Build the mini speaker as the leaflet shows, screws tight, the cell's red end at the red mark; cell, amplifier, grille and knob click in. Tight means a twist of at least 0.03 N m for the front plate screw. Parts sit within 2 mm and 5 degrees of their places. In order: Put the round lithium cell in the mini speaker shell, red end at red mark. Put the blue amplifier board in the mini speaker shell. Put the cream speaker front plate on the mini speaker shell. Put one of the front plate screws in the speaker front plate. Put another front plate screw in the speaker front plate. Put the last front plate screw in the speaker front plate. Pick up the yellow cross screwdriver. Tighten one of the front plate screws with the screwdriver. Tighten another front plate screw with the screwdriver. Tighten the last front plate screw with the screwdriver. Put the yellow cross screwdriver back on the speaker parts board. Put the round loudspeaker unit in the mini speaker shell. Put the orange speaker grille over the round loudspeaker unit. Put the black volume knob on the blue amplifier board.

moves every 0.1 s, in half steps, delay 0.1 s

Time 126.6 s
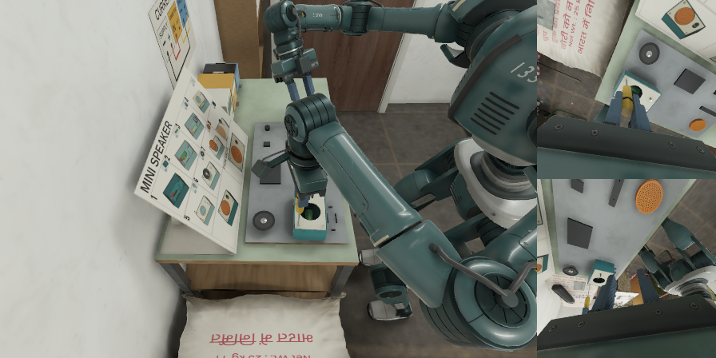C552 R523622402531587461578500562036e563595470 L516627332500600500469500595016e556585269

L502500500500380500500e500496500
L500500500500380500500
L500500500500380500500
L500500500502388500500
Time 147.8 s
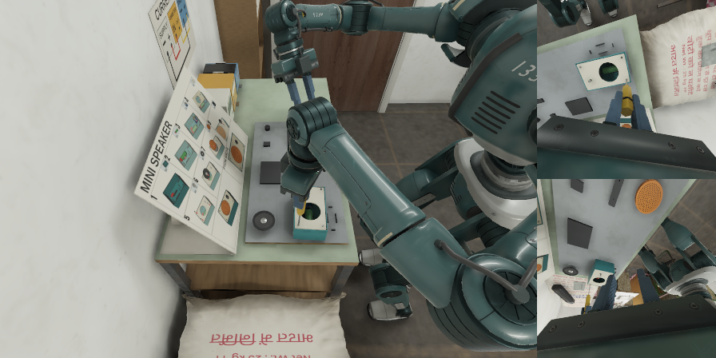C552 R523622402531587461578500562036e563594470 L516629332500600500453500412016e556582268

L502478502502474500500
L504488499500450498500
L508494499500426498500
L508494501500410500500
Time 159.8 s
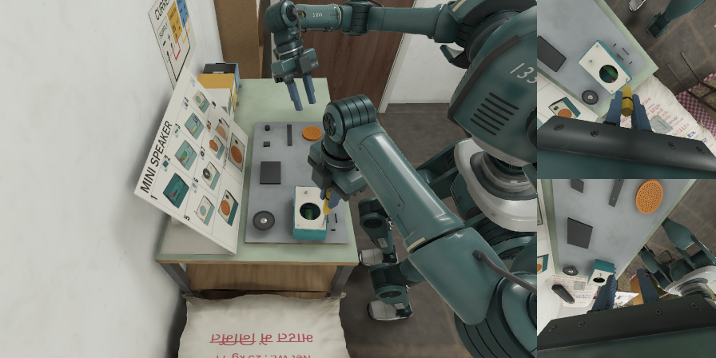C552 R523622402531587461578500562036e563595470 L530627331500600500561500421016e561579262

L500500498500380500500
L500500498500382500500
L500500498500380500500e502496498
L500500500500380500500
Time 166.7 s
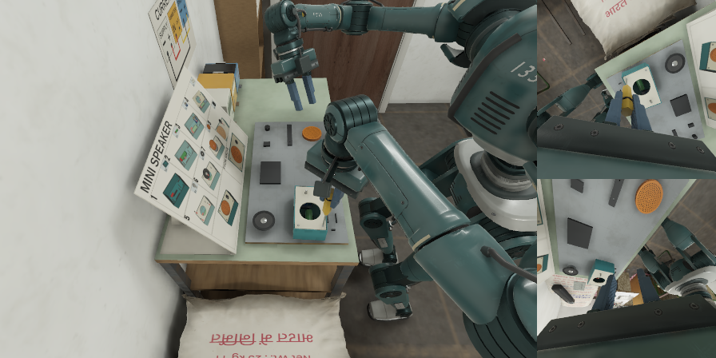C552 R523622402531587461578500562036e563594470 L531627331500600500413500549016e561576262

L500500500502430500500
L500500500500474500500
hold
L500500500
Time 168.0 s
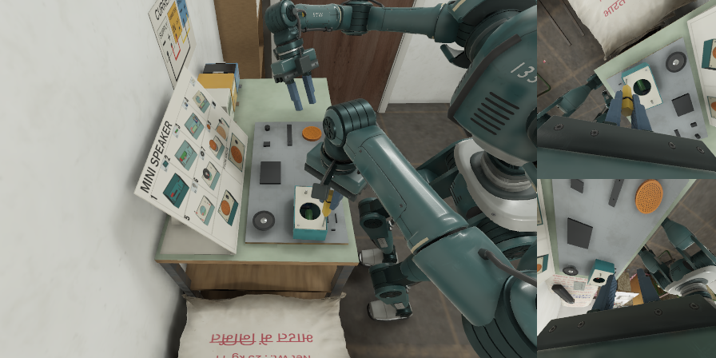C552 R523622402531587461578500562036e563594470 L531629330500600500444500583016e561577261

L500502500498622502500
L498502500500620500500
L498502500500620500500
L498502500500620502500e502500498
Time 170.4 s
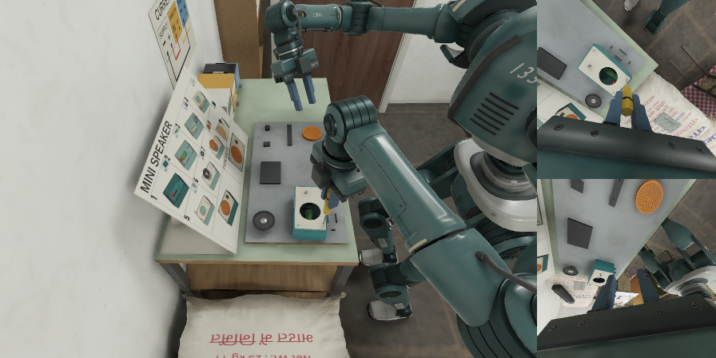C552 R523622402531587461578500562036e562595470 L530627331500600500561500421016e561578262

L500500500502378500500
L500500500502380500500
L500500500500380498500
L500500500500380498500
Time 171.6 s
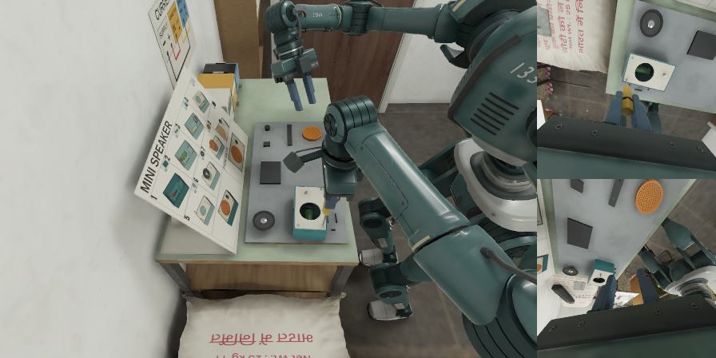C552 R523622402531587461578500562036e563595470 L530627330500600500493500600016e561576262

L500498502502380500500
L500500502502380500500e500492502
L500500500500380498500
L500498500500388498500
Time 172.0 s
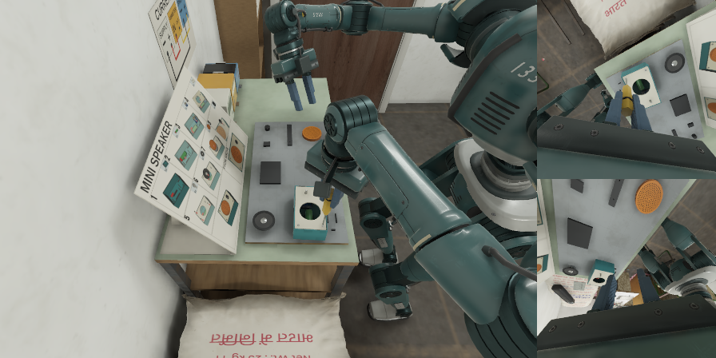C552 R523622402531587461578500562036e563595470 L531628331500600500419500559016e561575262

L502498500500428500500
hold
L500500500500496500500
hold
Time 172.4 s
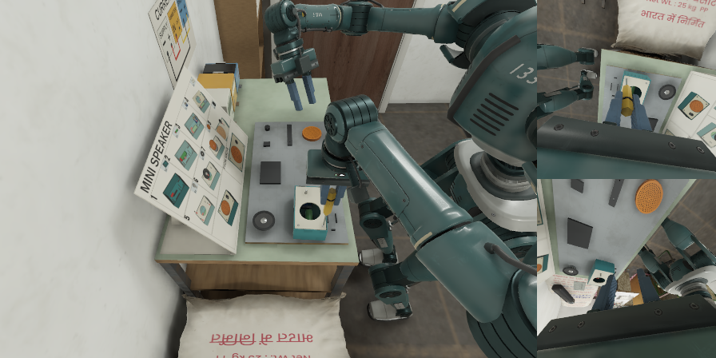C552 R523622402531587461578500562036e563595470 L531627330500600500400500508016e561574262

L500502500
L500508500
L500512500500508500500
L500508500500548500500
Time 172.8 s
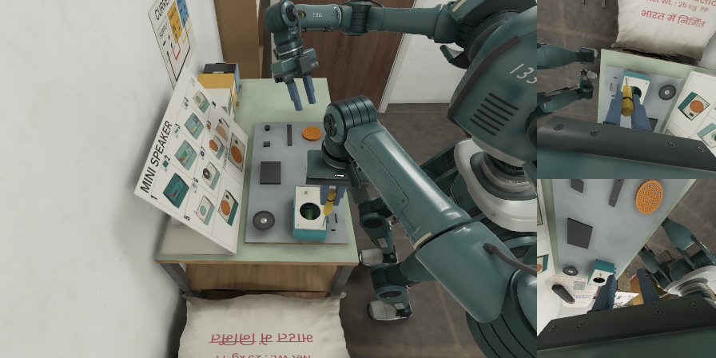C552 R523622402531587461578500562036e563595470 L531628331500600500400500508016e561575262

L500504500500592500500
L500502500500614500500e500500500
L498502500500620500500
L498502500500620502500
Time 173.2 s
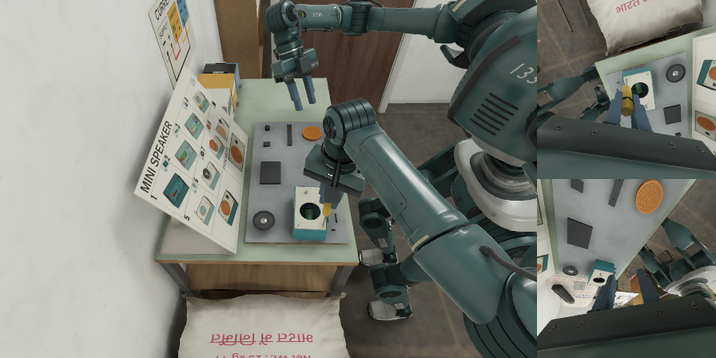C552 R523622402531587461578500562036e563595470 L531629331500600500420500560016e561576262

L498502500500620502500
L498502498500618502500
L498502500500620502500e502500498
L498502500500620502500
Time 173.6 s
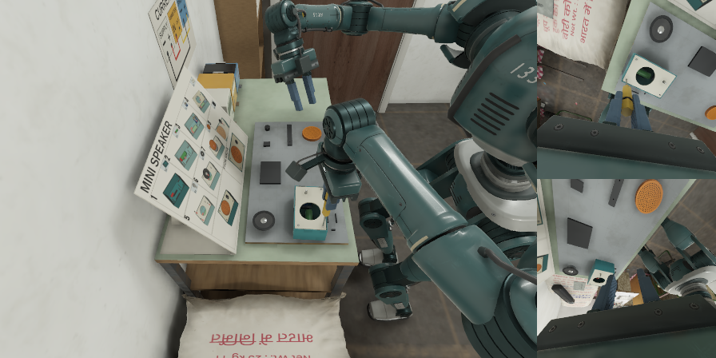C552 R523622402531587461578500562036e563595470 L531629331500600500507500600016e561577262

L498502500500620502500
L498502500500620502500
L498502500500618502500
L498502500500618502500e502500498
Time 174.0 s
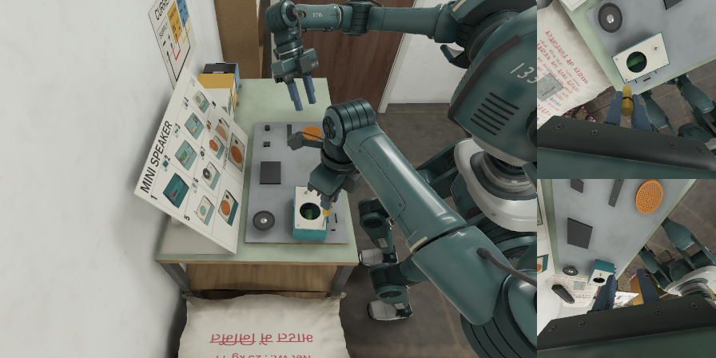C552 R523622402531587461578500562036e563595470 L531629331500600500575500566016e561577262

L498502500500620502500
L498502500500622500500
L498502502500620500500
L498502502500620502500
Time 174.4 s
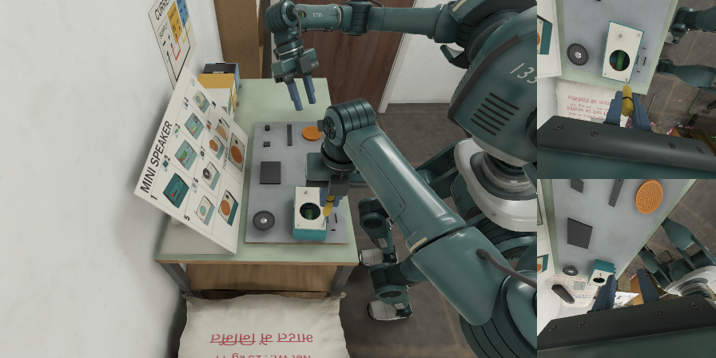C552 R523622402531587461578500562036e563595470 L530629331500600500599500484016e561578262

L500502502502620502500e503500495
L500502500502620500500
L500502502500620500500
L500502502500622500500
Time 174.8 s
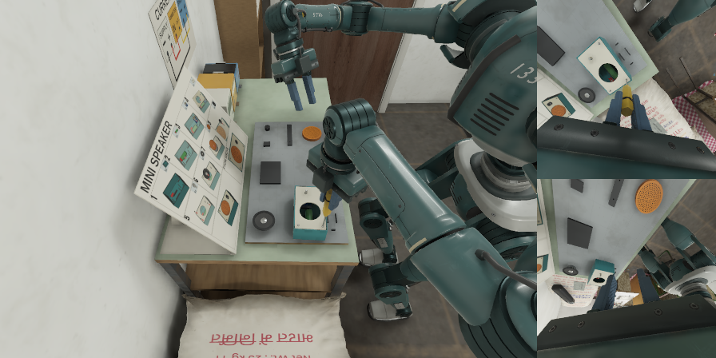C552 R523622402531587461578500562036e563595470 L530629331500600500540500409016e561578262

L500500500500614500500
L500496500502570500500
L500490500502518500500
L500490500500456500500e502488498
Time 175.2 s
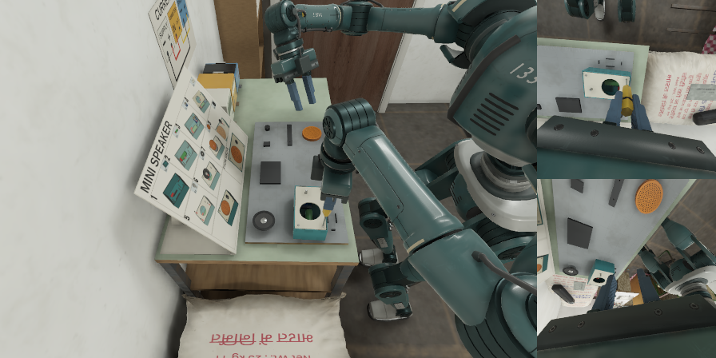C552 R523622402531587461578500562036e563595470 L531629331500600500477500403016e561579262

L498496500500406500500e500490500
L498500500500384500500
L500500500500380500500
L500500500500382500500
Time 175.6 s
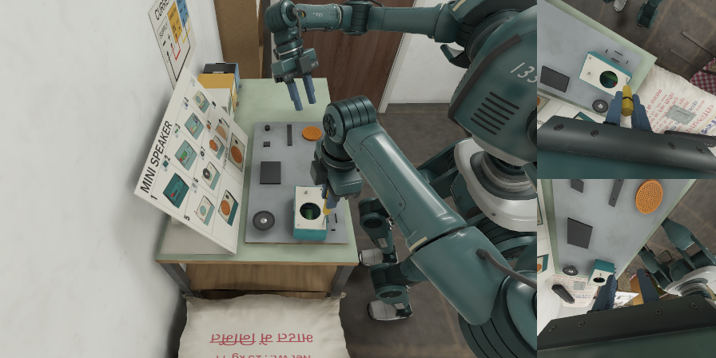C552 R523622402531587461578500562036e563594470 L530628331500600500543500410016e561578262

L500500500502382500500e500492502
L500500500502380500500
L500498498502380500500
L500500500500380498500
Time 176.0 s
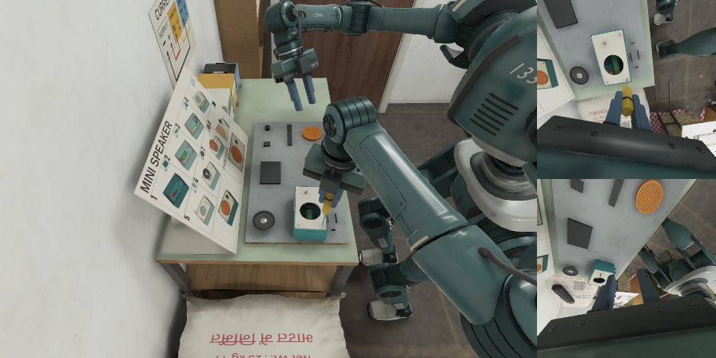C552 R523622402531587461578500562036e563595470 L530628331500600500597500475016e561577261

L500500500500380498500
L500500500500380500500e502492498
L500500498500378500500
L500500498500380500500
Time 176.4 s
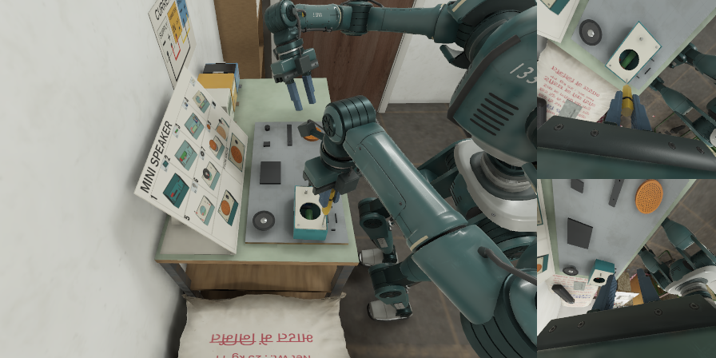C552 R523622402531587461578500562036e563594470 L530627331500600500580500560016e561576262

L500500500500382500500
L500500500500380500500
L502500500500380500500e502494498
L502500500502380500500
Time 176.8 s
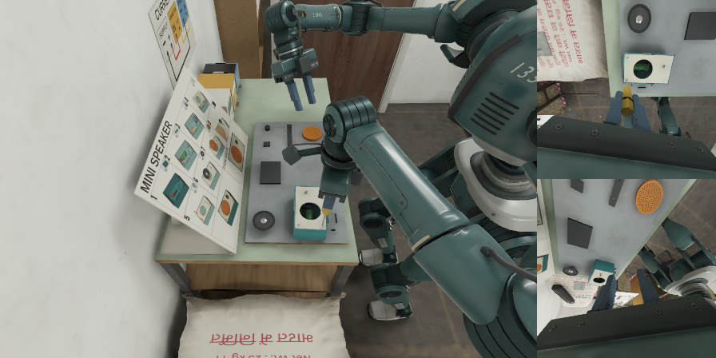C552 R523622402531587461578500562036e563594470 L530628330500600500516500599016e561576262

L500498500502382500500
L500500500500380498500e500494500
L500500502500380498500
L500500502500378500500
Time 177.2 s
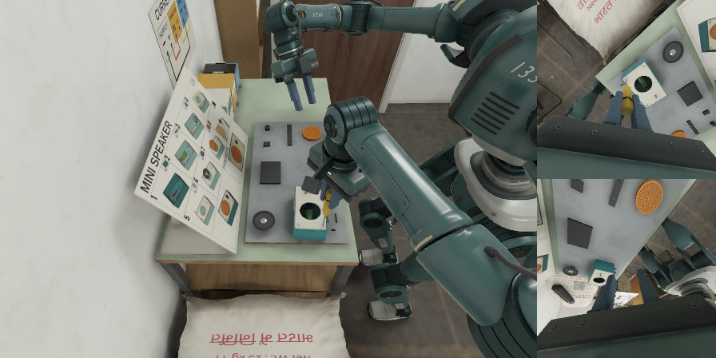C552 R523622402531587461578500562036e563594470 L530628330500600500434500575016e561575261

L500500500500390500500
L500500500500430500500e502494498
L500500500500472500500
hold
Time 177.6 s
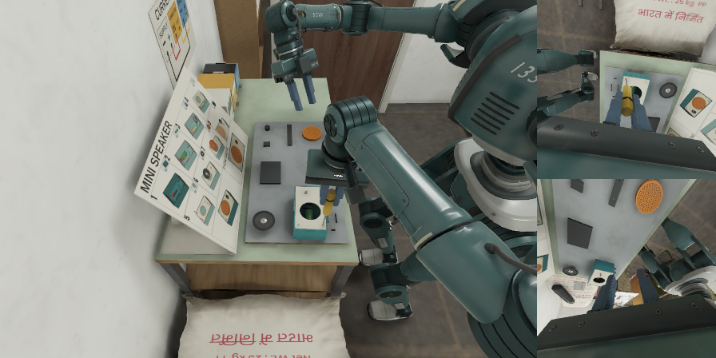C552 R523622402531587461578500562036e563594470 L530628330500600500400500509016e561574262

hold
L502506500
L502510502502508498500
L502508500500548498500
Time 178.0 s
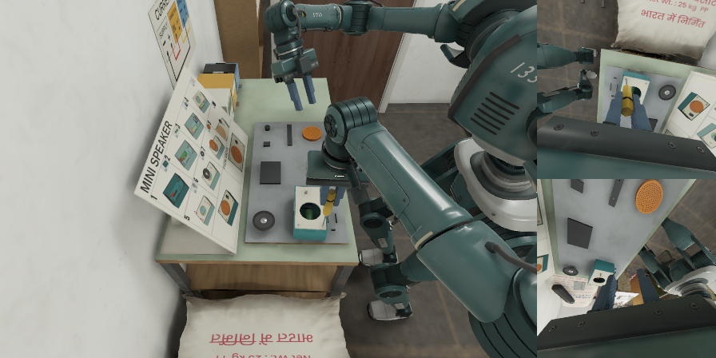C552 R523622402531587461578500562036e563594470 L531628331500600500400500509016e561574262

L500504500500594500500
L500502500500616500500
L500502498500618500500e502498498
L500502498500620500500
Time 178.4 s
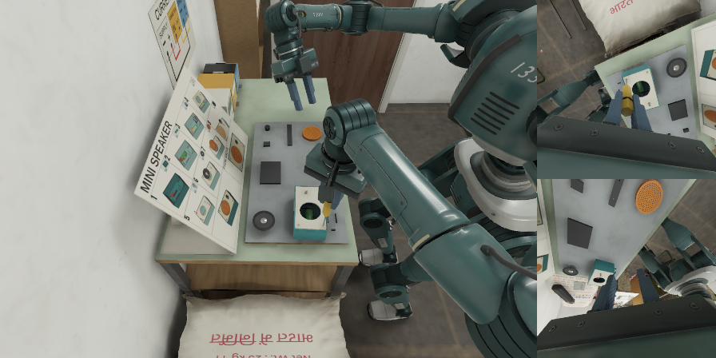C552 R523622402531587461578500562036e563594470 L531629331501600500427500569016e561575262

L500502498500620502500
L500502500500620502500
L498502500500620502500
L498502500498620500500
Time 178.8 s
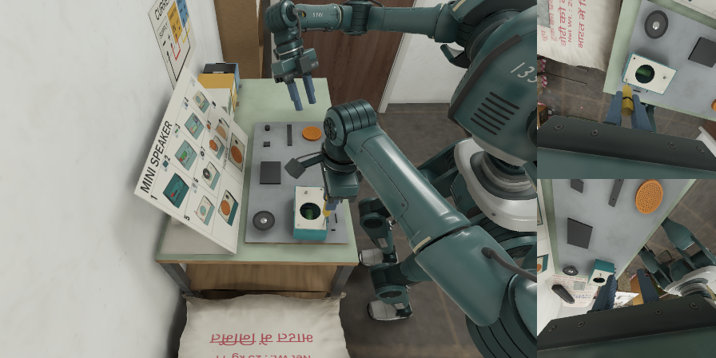C552 R523622402531587461578500562036e563594470 L531629330500600501519499598016e561576261

L498502500500620500500e498500502
L498502500500622502500
L500502500500620502500
L498502500500620502500
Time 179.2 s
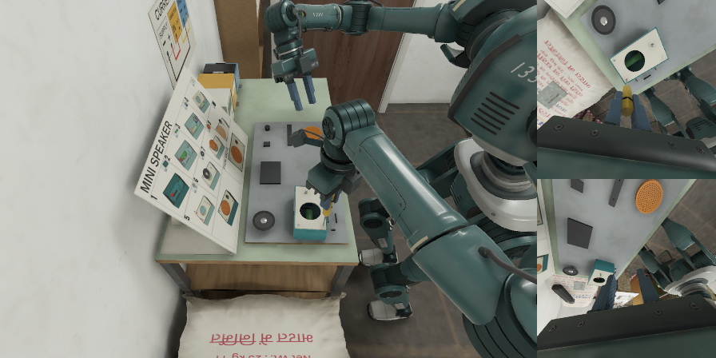C552 R523622402531587461578500562036e563594470 L531629331501600500582499557016e561576262

L498502500500620500500
L498502500500620500500e500498500
L500502500500618502500
L500502500500618502500
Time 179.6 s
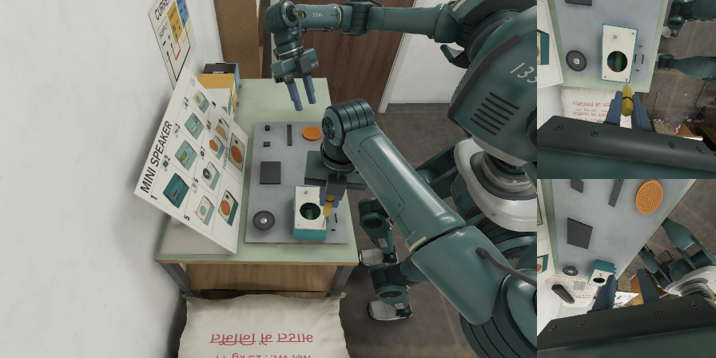C552 R523622402531587461578500562036e563595470 L531629331500600500593500463016e561577262

L498502500500620500500
L498502502500622500500
L500502502500622502500e500500500
L500502500500620502500
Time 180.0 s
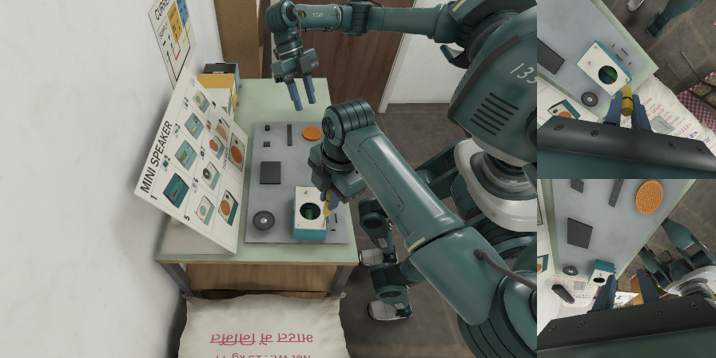C552 R523622402531587461578500562036e563595470 L531629331501600500540500408016e561578262

L500500500502612500500
L500496500500572500500
L500490502500518500500
L500490500500456500500
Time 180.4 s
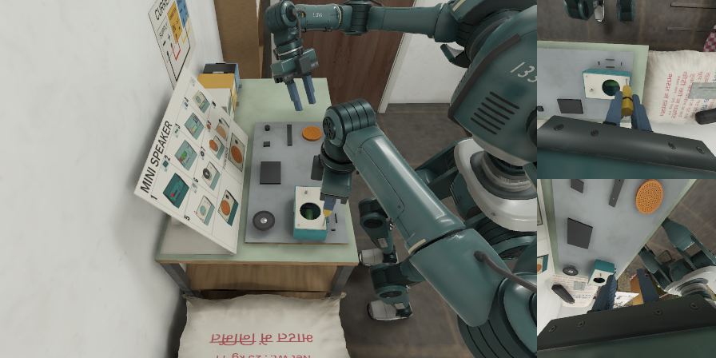C552 R523622402531587461578500562036e563594470 L531629331500600500477500403016e561578262

L500496500500406500500
L500500500500384500500e502492498
L500500500500382500500
L500498500502380498500
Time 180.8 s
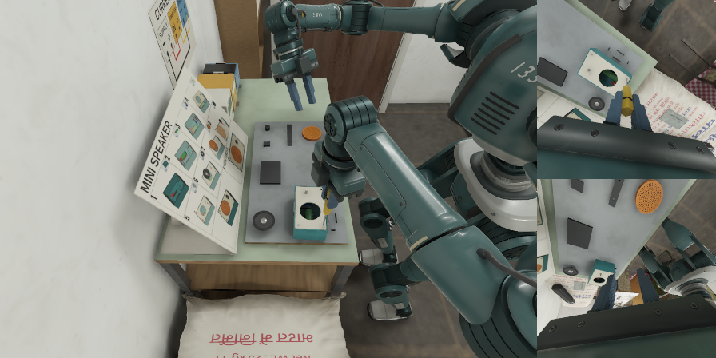C552 R523622402531587461578500562036e563594470 L531628331500600500543500410016e561577262

L498498500502380500500
L498500498500380500500e502496498
L500500500500380500500
L500500500500380500500
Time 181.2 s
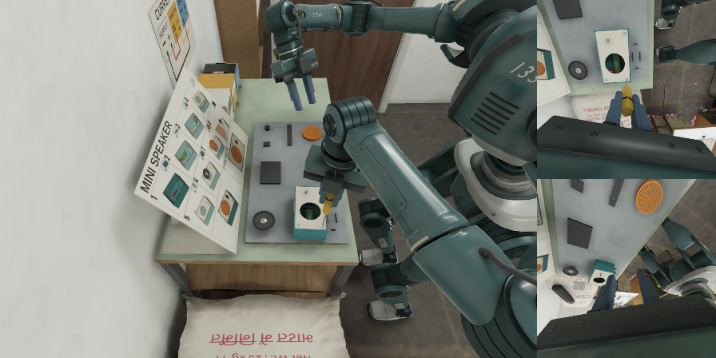C552 R523622402531587461578500562036e563594470 L530628331500600500597500476016e561577262

L502500500500380498500e502492498
L502500500502380498500
L500500500500382500500
L500500500500380500500
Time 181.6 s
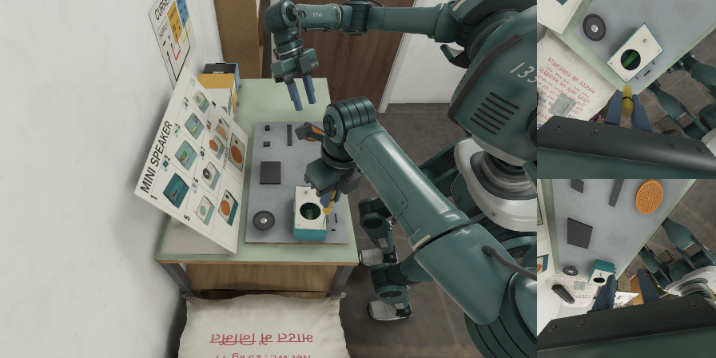C552 R523622402531587461578500562036e563594470 L531628331500600501573499568016e561575261

L500500500500380500500
L500500500500380500500e500490502
L500500500500380498500
L500500500500380498500
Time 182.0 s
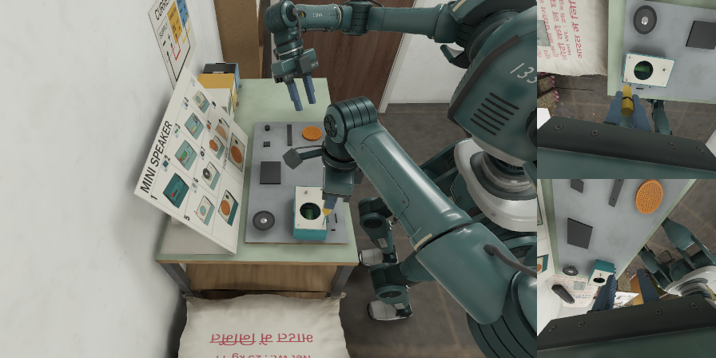C552 R523622402531587461578500562036e563595470 L531628331500600500505500600016e561575261

L500498500500380500500
L500500500500380500500
L500500500500378500500e502492498
L500500500500380498500
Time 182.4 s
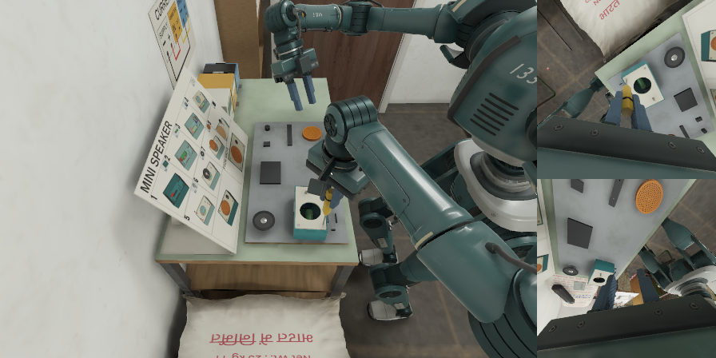C552 R523622402531587461578500562036e563595470 L531628331500600500419500558016e561574262

L502500502500388498500
L502500500500428500500
L500500500500474500500
hold
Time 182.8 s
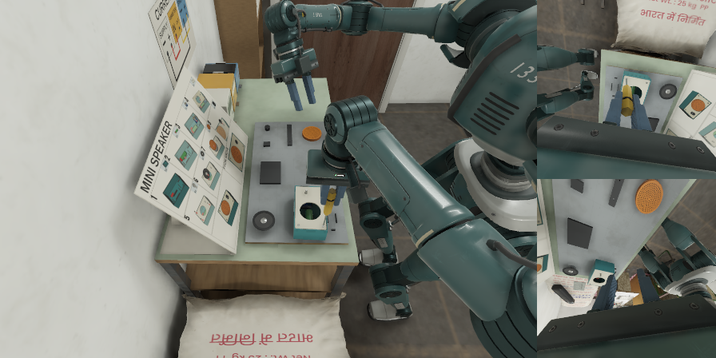C552 R523622402531587461578500562036e563594470 L531628331500600500400500509016e561573262

L500500500500500500500
hold
L500500500
L500506500
L500512500500508500500
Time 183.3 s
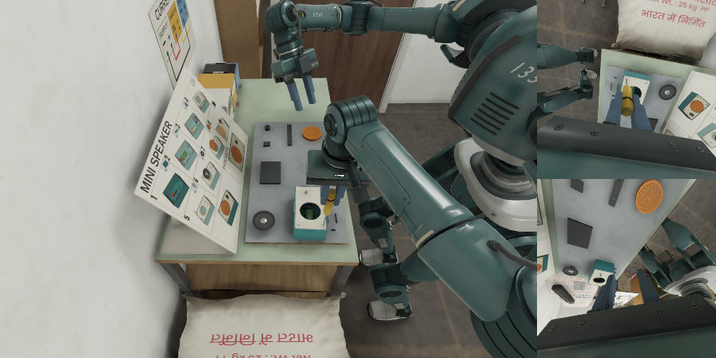C552 R523622402531587461578500562036e563594470 L531628331500600500400500508016e561573262

L500514500500548500500
L500510500500592500500e500502500
L500510500500616502500e502502498
L500510498500622502500e502506498
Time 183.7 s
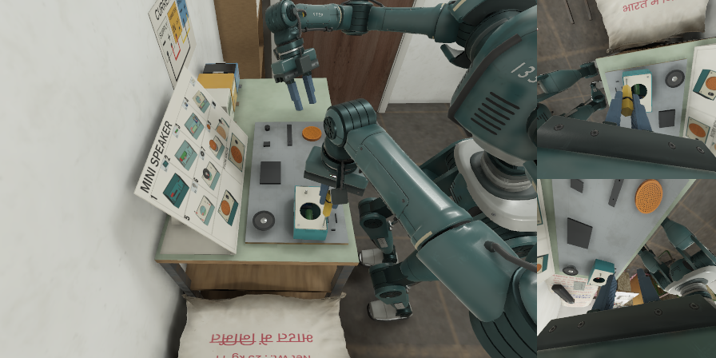C552 R523622402530587461578500562036e563594470 L531629331500600500414500551016e561574262

L498510498500622500500e501508496
L498510498500622500500
L498510500500624500500
L498510500500622502500
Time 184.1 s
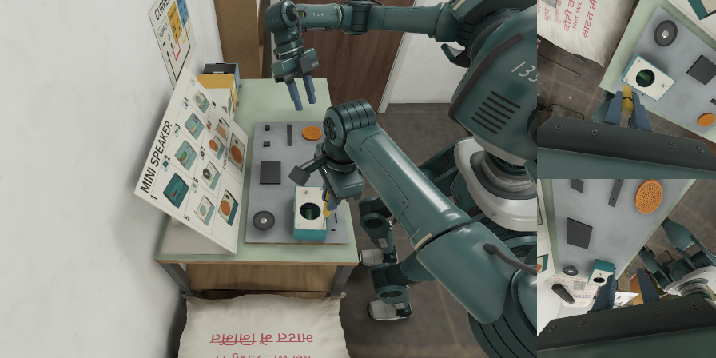C552 R523622402531587461578500562036e563594470 L531629331501600500497500600016e561575262

L498510500500622502500
L498510498500622502500
L498510500500622502500e502502498
L498510500500622502500e502502498
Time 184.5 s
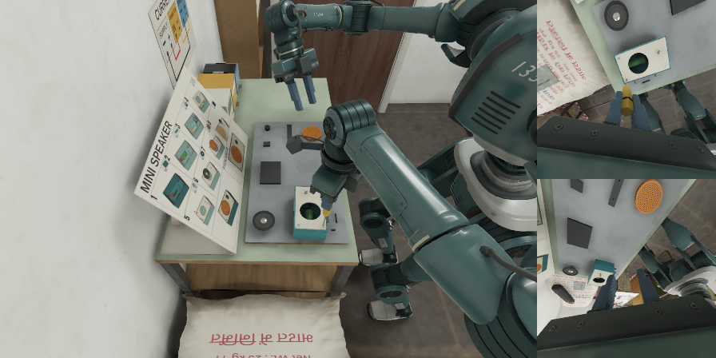C552 R523622402531587461578500562036e563594470 L531629331500600500568500574016e561576262

L498510500500622502500e502504498
L498510500500622500500e498506502
L498510500500622500500e498506502
L498510500500614502500e500506500
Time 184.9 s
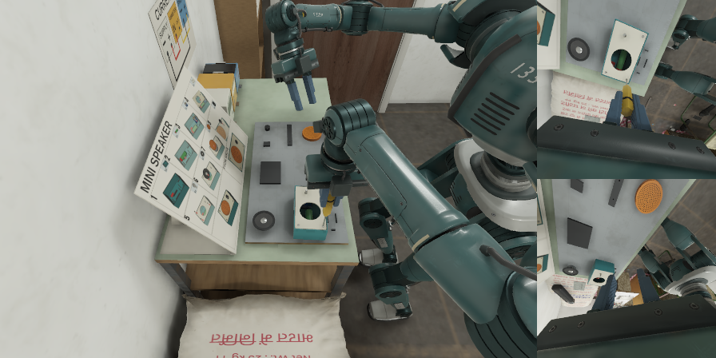C552 R523622402530587461578500562036e563594470 L531629331500600500598499483016e561576262

L498510500500572502500
L498510500502528500500
hold
hold
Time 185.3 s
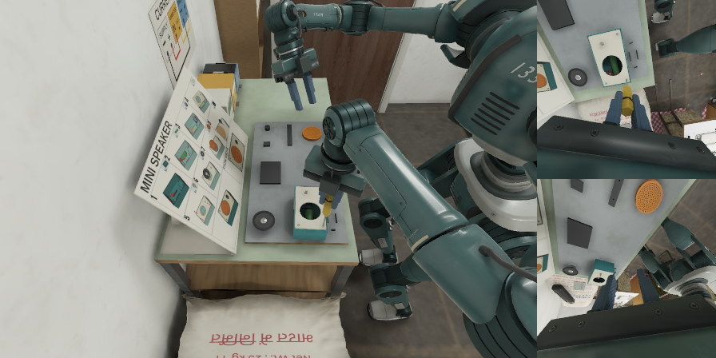C552 R523622402530587461578500562036e563594470 L531629331501600500588500452016e561576262

L500510500500550502500
L500510502500598502500
L498510500500618500500
L498510500500614500500
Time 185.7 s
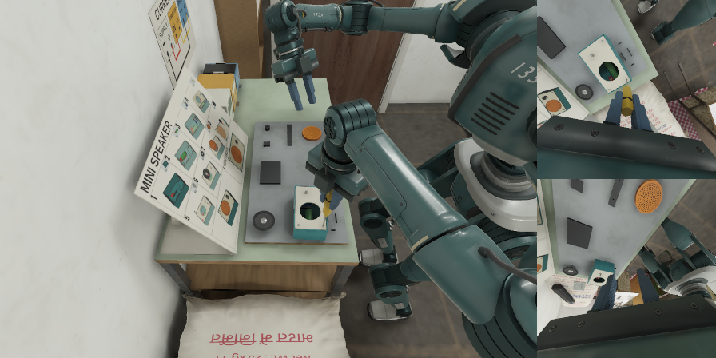C552 R523622402531587461578500562036e563595470 L531629331500600500558500419016e561577262

L500510500500574500500
L500510500500530502500
hold
hold
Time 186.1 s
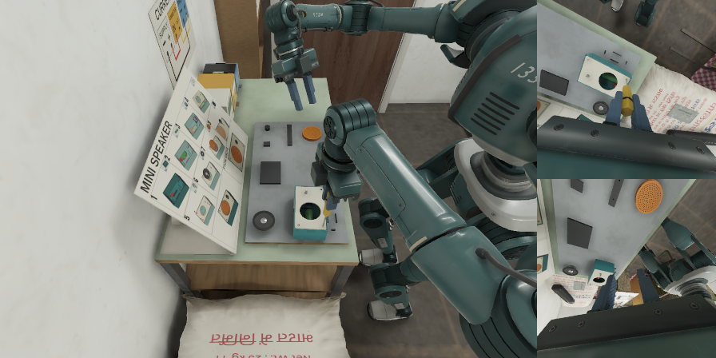C552 R523622402531587461578500562036e563595470 L531629331500600500518500402016e561578262

L498510500500530500500e500500500
L498510500500558500500e500500500
L500510500500572500500e502498498
L500510500500568500500
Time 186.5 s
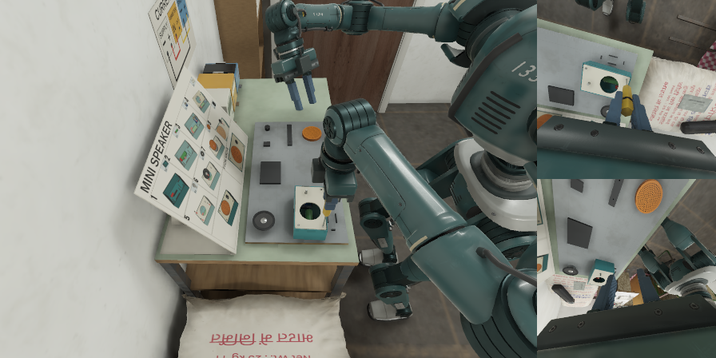C552 R523622402530587461578500562036e563594470 L531629331500600500492500400016e561577262

L500510500500544500500
L500510500500518500500
hold
hold
